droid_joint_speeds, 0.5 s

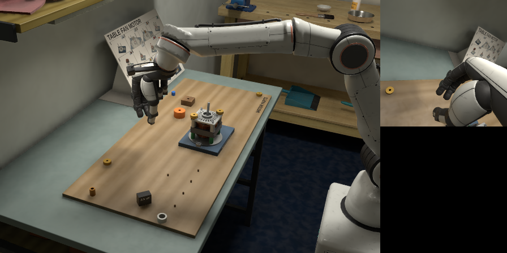R joints -19 23 75 -56 77 45, 731 117 159, -1 -2 -100, 78 -63 0, 28, tips 21 42 177, 34 90 178, 9 91 178, -14 57 94, -31 56 85. Torso joints 335. Base. Camera 213 1103 766, 31 -81 -50, -92 -38 4

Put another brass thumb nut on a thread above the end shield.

[-0.05, 0.36, -0.36, 0.30, -0.36, -0.40, 0.80, 0.000, 0.000, 0.000, 0.000, 0.000, 0.000, 0.000, 0.000, 0.000, 0.000, 0.000, 0.000, 0.000, 0.000, 0.000, 0.000, 0.000, 0.000, 0.000]
